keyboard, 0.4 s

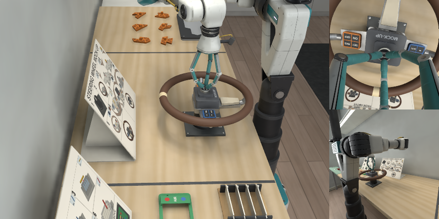R 167 776 1262, 0 100 0, -29 0 -96, 9, tips 0 -11 198, 9 5 197, -9 6 197. Base. Camera 957, 1 58 82, 100 -2 0

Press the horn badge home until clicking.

> f4 w1 z3 thumb 0 -12 5 index 15 8 7 middle -14 8 7
